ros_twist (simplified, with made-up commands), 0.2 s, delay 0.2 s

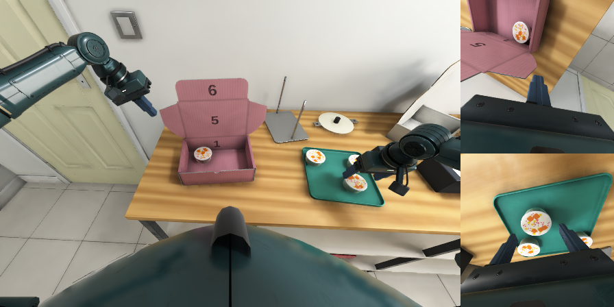R 423 -418 69, 24 -4 -97, 9 100 -2, 85. L 584 252 196, 17 -33 -93, -7 94 -35, 0. Base. Head 0 49. Camera 107 0 534, 66 0 -75, 0 -100 0

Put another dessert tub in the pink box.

right_twist: {linear: {x: 0.002, y: 0.003, z: -0.033}, angular: {x: 0.00, y: 0.00, z: 0.02}}
right_gripper: {position: 0.077}
left_twist: {linear: {x: 0.000, y: 0.000, z: 0.000}, angular: {x: 0.00, y: 0.00, z: 0.00}}
left_gripper: {position: 0.000}
cmd_vel: {linear: {x: 0.000, y: 0.000}, angular: {z: 0.00}}
head: {pan: 0.00, tilt: 0.00}
